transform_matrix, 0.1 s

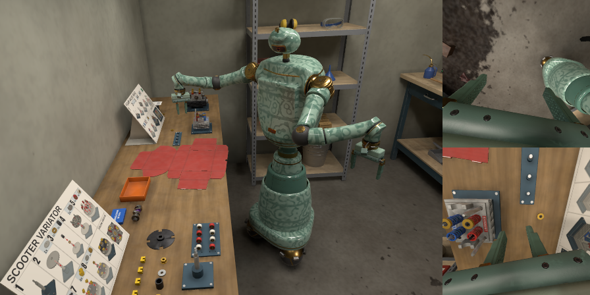R 427 -531 129, 1 2 -100, 93 -36 0, 38. L 154 573 83, 0 0 -100, 0 -100 0, 110. Base. Camera 1353 1135 832, -53 -72 -46, -79 61 -4
right matrix: 0.357 0.934 0.009 0.427 0.934 -0.357 0.016 -0.531 0.018 0.003 -1.000 0.129; gripper: 0.038
left matrix: 1.000 0.000 -0.001 0.154 0.000 -1.000 0.002 0.573 -0.001 -0.002 -1.000 0.083; gripper: 0.110
base: 0.000 0.000 0.000

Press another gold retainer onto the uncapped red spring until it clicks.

right matrix: 0.288 0.958 0.019 0.458 0.958 -0.288 0.011 -0.554 0.016 0.015 -1.000 0.094
